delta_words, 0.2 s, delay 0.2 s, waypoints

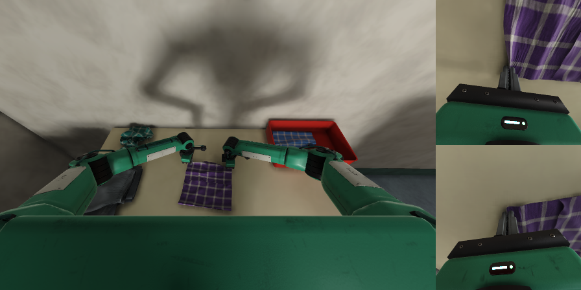R 66 803 410, -1 100 -3, -3 -3 -100, 3. L -167 803 440, 0 100 -3, -13 -3 -99, 3. Base. Head 0 54. Camera 816, 0 82 58, 100 0 0

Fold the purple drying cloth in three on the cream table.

R up 20 near 5 tipaway 0 close 1 L up 20 near 10 tipaway 0 close 1 B500501500 E499500
